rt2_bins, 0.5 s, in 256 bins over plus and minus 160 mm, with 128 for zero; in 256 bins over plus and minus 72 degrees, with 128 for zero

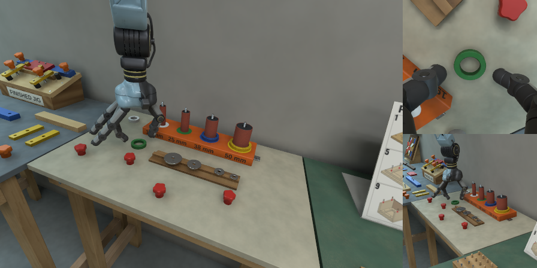R 593 -154 45, 0 0 -100, -53 85 -1, 61, tips 0 -43 176, 30 122 159, 0 41 178, -30 125 157. Camera 49 -370 384, 87 2 -49, 9 -99 12

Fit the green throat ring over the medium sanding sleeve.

0 128 128 111 128 128 128 152 128 128 128 128 128 128 128 128 128 128 128 128
